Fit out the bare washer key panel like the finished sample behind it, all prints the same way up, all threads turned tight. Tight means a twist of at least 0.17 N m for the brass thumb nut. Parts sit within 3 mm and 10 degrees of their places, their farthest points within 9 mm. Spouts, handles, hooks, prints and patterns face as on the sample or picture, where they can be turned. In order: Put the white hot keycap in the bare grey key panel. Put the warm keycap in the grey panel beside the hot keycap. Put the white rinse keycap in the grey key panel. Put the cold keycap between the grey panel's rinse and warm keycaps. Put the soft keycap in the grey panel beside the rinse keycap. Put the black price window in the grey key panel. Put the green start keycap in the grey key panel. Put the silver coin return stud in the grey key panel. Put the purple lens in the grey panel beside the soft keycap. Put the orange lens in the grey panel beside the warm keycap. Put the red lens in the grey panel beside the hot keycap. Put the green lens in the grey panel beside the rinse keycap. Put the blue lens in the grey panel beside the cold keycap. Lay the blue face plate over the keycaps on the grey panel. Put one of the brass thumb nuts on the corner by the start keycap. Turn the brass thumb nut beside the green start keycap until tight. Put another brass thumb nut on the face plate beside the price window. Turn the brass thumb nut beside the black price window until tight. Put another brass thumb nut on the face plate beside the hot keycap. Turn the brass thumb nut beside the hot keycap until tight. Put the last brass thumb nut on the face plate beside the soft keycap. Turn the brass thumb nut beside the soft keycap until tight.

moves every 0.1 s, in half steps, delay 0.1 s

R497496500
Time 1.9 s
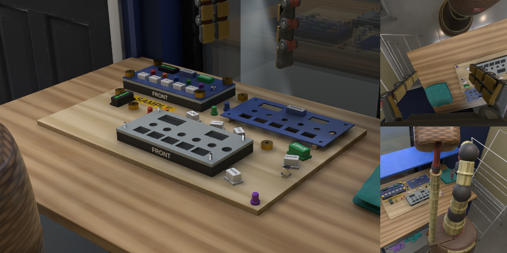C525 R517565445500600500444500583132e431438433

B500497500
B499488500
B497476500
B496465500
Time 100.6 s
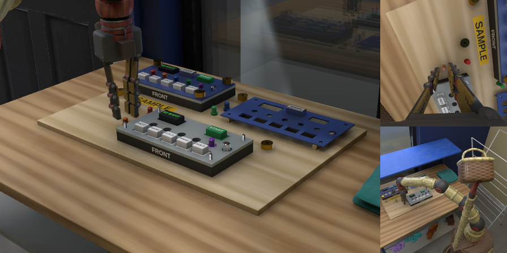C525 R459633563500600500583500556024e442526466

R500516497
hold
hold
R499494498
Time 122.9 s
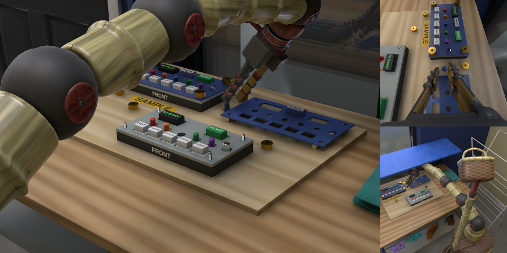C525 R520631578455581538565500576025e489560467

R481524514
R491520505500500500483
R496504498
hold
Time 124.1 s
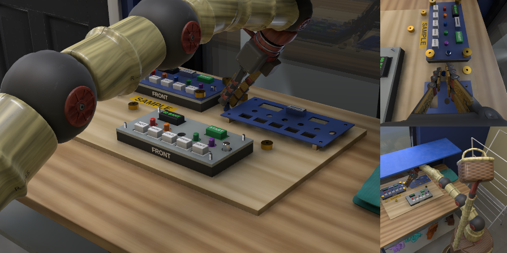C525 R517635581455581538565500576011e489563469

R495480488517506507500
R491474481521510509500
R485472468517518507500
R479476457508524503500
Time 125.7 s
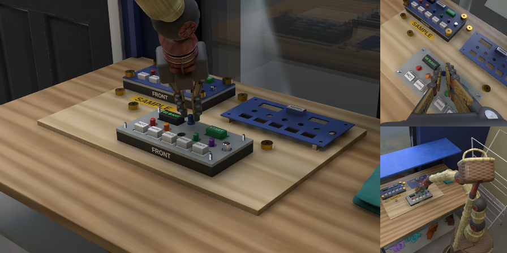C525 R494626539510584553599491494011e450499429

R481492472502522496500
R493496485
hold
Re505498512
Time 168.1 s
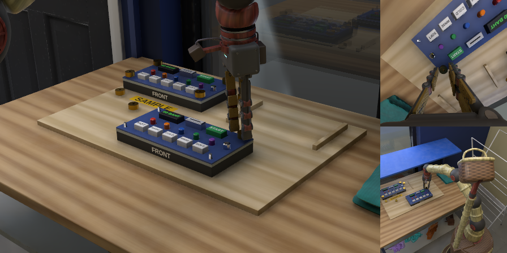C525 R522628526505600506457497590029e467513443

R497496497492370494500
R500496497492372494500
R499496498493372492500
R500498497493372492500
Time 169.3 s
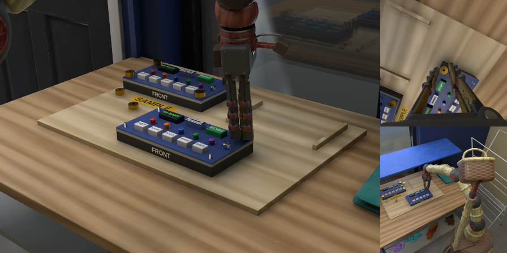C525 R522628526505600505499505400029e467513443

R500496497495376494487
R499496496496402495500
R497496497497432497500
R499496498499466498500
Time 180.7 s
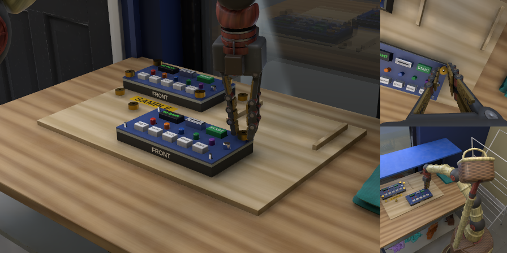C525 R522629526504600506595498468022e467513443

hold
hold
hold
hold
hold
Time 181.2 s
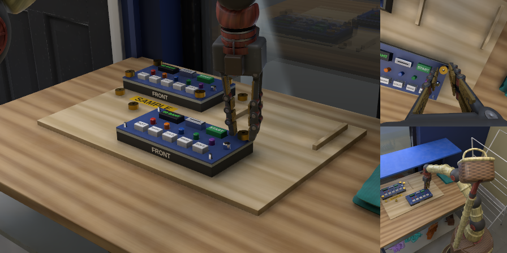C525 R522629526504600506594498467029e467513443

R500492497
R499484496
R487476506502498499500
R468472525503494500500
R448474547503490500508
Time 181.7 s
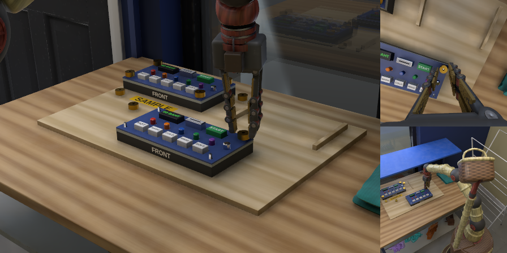C525 R520626527505600506595498468029e465512443

R433484563506486500500
R424492571507484502500
R422496572507484502500
R424494571507486502500
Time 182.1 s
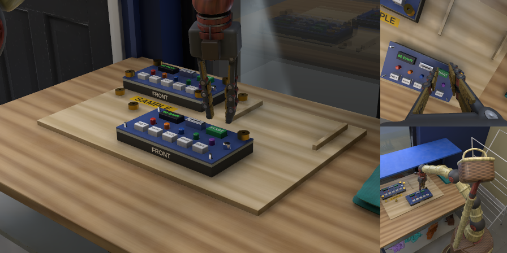C525 R507624540503599510597499477031e460514448

R424496571508486501500
R422494572508484501500
R422498572508484501500
R424498574508486501500
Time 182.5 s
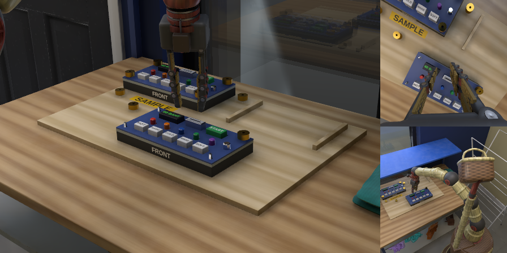C525 R492623555502599514599500487037e454517454

R424498571508486501500
R424496571508484501500
R424496571508484501500
R425500573508486501500
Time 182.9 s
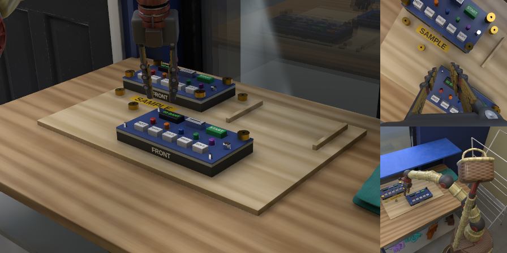C525 R476624570500598519600500498037e448522462

R425506573508486501500
R439518561507488499500
R460534542506492500500
R484538524
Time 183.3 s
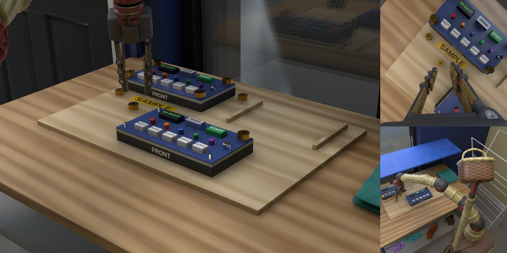C525 R463627584499597523600500507037e444529469

R495530510
R500516503
hold
hold
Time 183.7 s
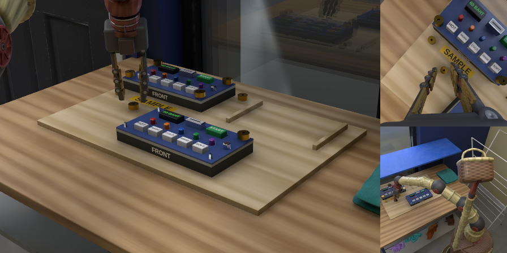C525 R461633587498597524600500507037e444533471

hold
hold
R502506499
R500514500
R500520500
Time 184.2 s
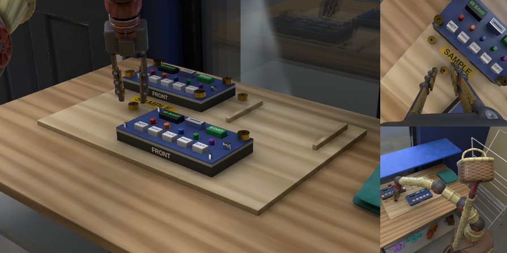C525 R462634587498597524600500507037e444534472

R498514501
hold
hold
hold
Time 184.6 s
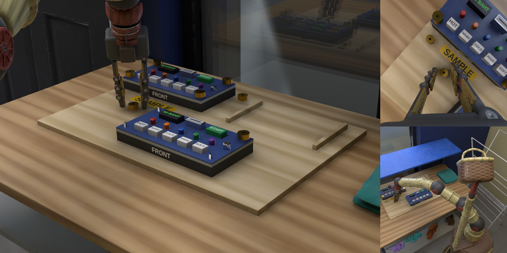C525 R462637587498597524600500507037e444535473

R500496497500500500479
hold
hold
hold
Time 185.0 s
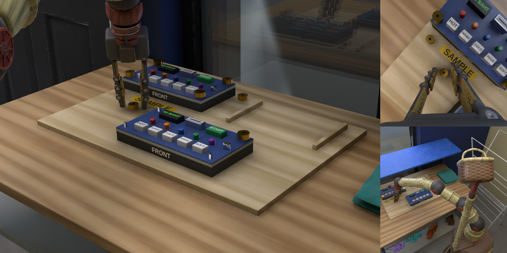C525 R462637587498597524600500507035e444535473

hold
hold
hold
R500496497502500499493
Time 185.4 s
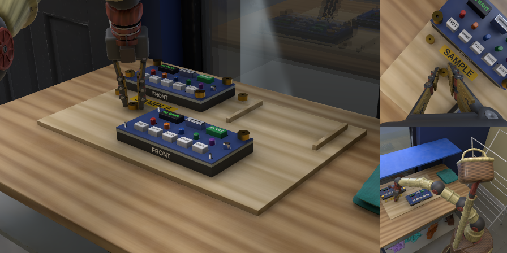C525 R462637587498597524600500507022e444535473

R500490497
R499482496500498500500
R507468483500496500500
R523456462500490500500
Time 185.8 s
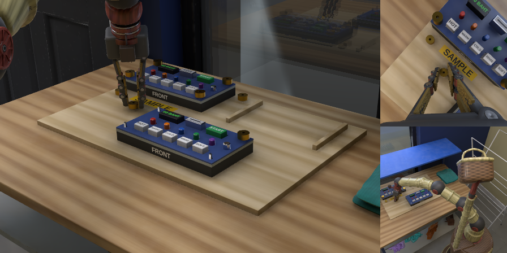C525 R462636587498597524600500508022e444533472

R541448438500484500500
R553452420498480501500
R556462415498478501500
R556470415497478500500
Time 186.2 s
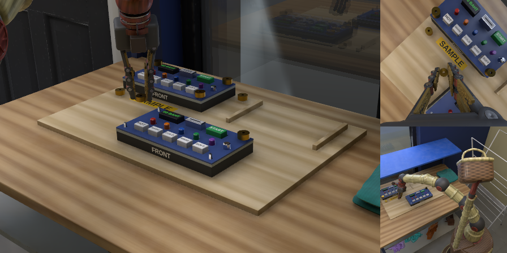C525 R469628577496597524598500517022e447524464

R548474427499480498500
R534480447499486498500
R518488469499490498500
R507494486
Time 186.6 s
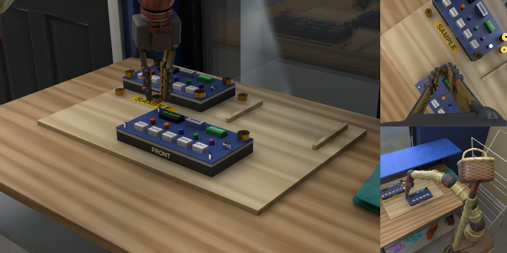C525 R479623562493597523595500531022e452516454

hold
hold
hold
hold
hold
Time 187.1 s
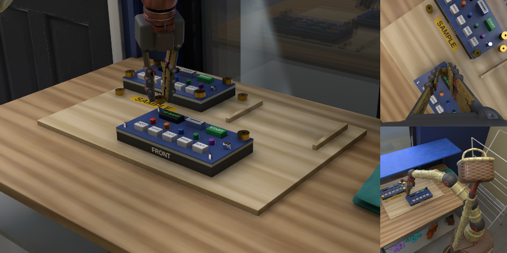C525 R479623561493597523595499532022e452516454

R495502510
R491510521501500502500
R492512518
R497510505
R500502497
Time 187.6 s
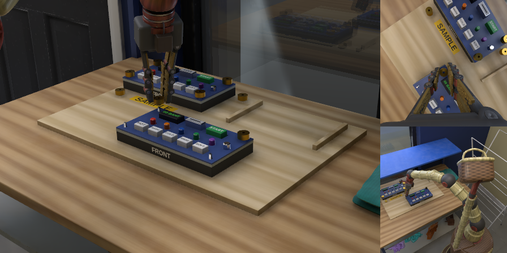C525 R478626565492597523595500532022e452518456

R499500496
R497500497
R499502498
hold
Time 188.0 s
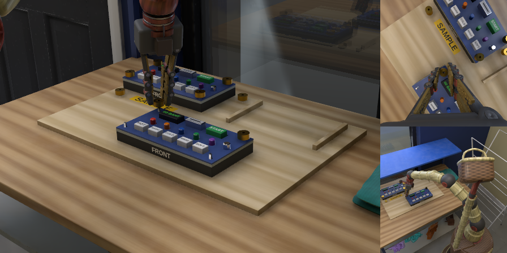C525 R478627565492597523595500532022e452519457

R500496497
hold
hold
hold
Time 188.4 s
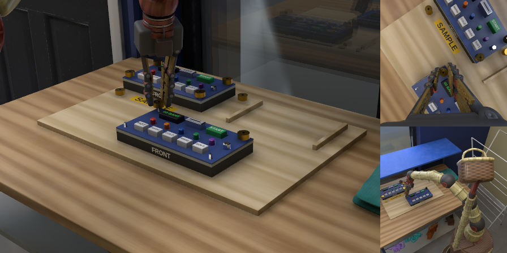C525 R478627565492597523595500532022e452519456

R500498497
R500500497
R500500497
R499500498
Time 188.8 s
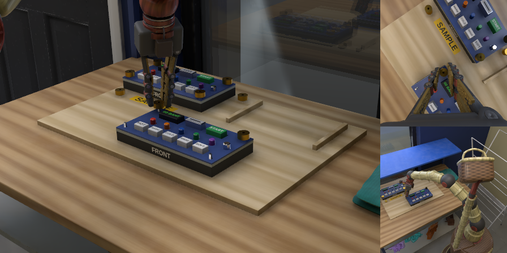C525 R478628565492597523595500532022e452519457

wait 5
R500494497500500500510
R500494497500500500507
hold
hold
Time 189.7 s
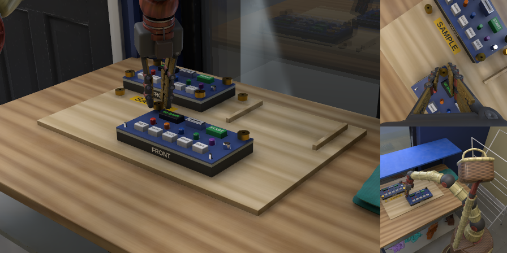C525 R478628565492597523595500532022e452519457

hold
hold
hold
hold
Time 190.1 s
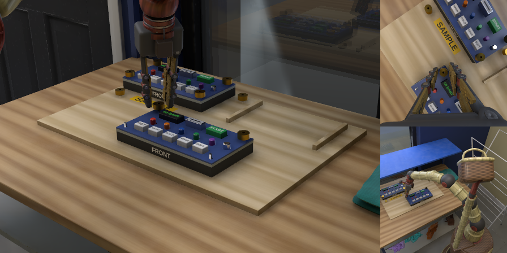C525 R478628565492597523595500532032e452519457

R499492496
R499484493
R501476492502482496500
R502476493504448486500
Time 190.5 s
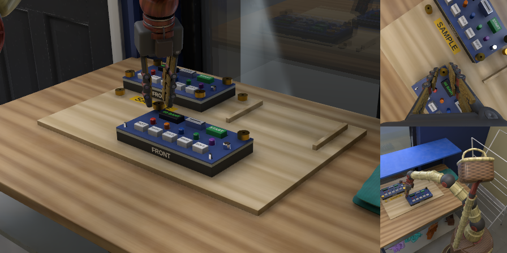C525 R478626564492597523594500533029e452518456

R500482494503416479500
R499490496502398475500
R499496498503392473500
R499496498503392473500
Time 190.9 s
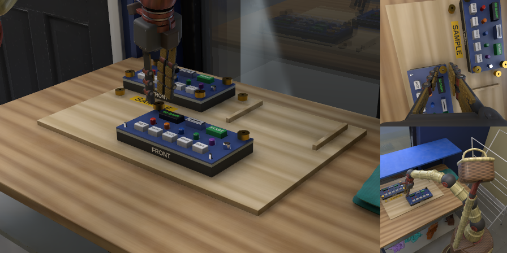C525 R479624564493598521560487579029e452518456

R497496497502390475500
R499494496502390475500
R499496496502390477500
R499494498502390477500
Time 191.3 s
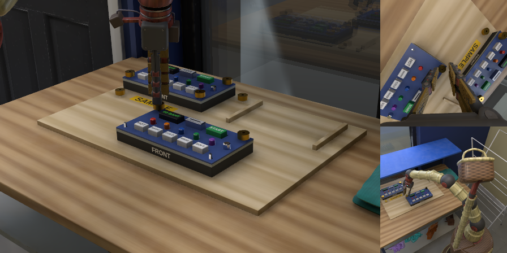C525 R478624564496598519486481597029e451519457

R499496498500390479500
R499496498499390477500
R499496496499390477500
R500496497499390480500
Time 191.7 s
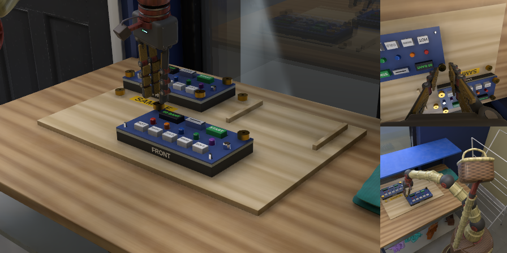C525 R478624564497599516420488559029e450519458

R500496497499388480500
R500498497497388481500
R497496497497388481500
R497496497497390484500
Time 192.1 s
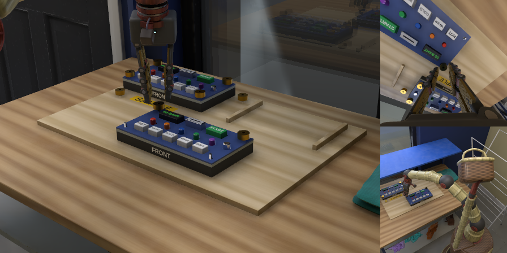C525 R478624564499599513401501486029e450520459

R499494498497390484500
R500496497497388484500
R499496496497388484500
R497496497495388485500
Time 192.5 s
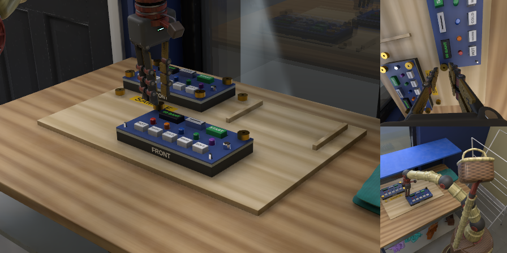C525 R478624564500599511440509421029e450521460

R499496498494388487500
R499496498494388487500
R500496497494390487500
R499494496494390487500
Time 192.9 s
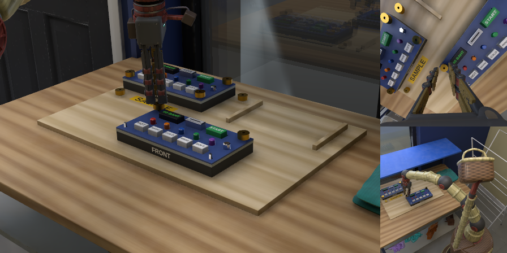C525 R478624564502600508513508401029e449522461

R499496496492390488500
R500498497492394491500
R499502498493416492500
R499506498496448495500
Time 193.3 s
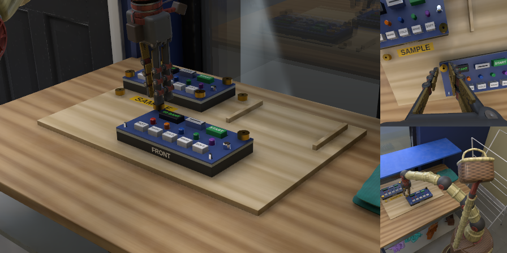C525 R478624564504600506577500436029e449523463

R497506497499476498500
R500502497500492500500
R500498497500498500500
R500496497
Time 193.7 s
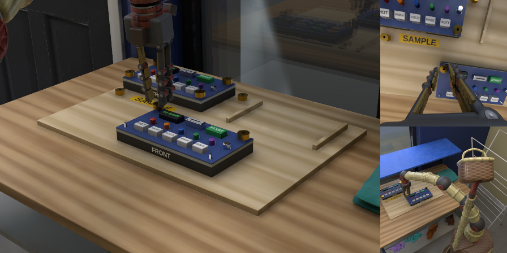C525 R478626564505600505587499450029e449524463

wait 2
R500502497
R500508497
R500508497
R499504498
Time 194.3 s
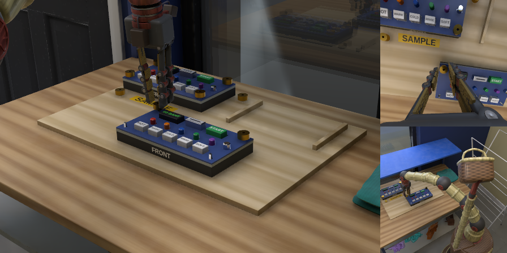C525 R478627564505600505587499450029e449524464

hold
R499498496500500500487
hold
hold
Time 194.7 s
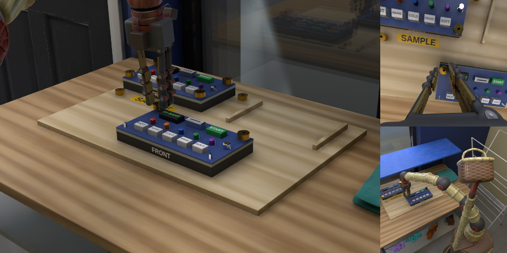C525 R478628564505600505587499450029e449525464

hold
hold
hold
hold
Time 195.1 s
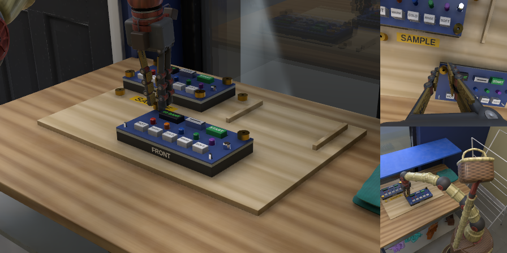C525 R478628564505600505587499450023e449525464

R499494498502500499492
hold
hold
R500496497501524502500
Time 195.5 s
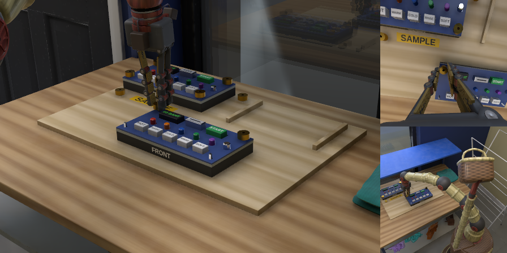C525 R478628564505600505587498450022e449525464

R500498497503550503500
R500498497505582506500
R500498497508602506500
R500498497508616506500
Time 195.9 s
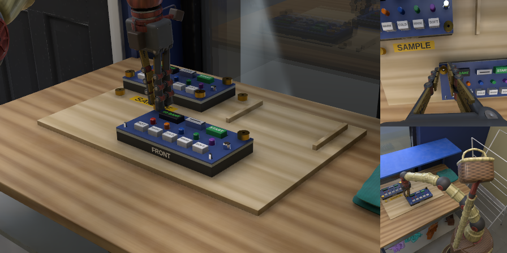C525 R478628564505600505560501420022e449525464

R500498497508618506500
R500498497507620508500
R499496496508618506500
R499496496508618506500
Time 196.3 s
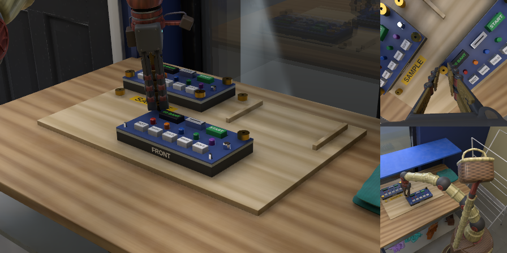C525 R478628564505600505482506402022e449525464

R499496496508618506500
R499496496508620506500
R499496496507620508500
R499496496507620508500
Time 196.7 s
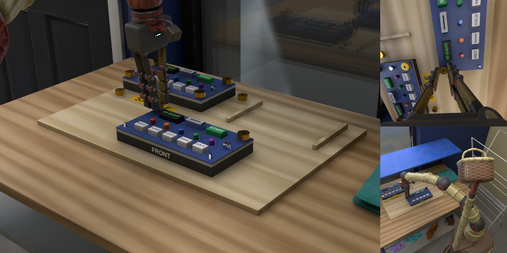C525 R478628564505600506416507447022e449525464

R499496496507618508500
R499494496507618508500
R499494496507618508500
R499494496507620508500
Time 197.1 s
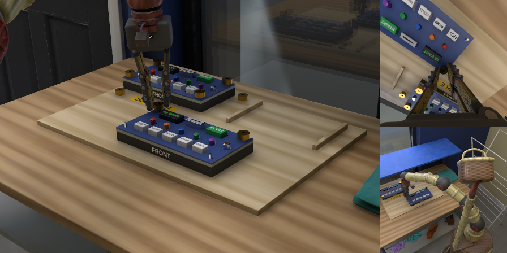C525 R478628564505600506403503526022e449525463

R499494496507620508500
R499494496507618508500
R499494496508618506500
R499494496508620506500
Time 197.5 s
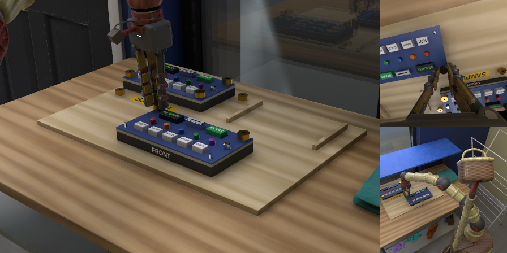C525 R478628564505600505453498588022e449525464

R499494496508620506500
R499494496508618509500
R499496496509618508500
R499496496508618506500
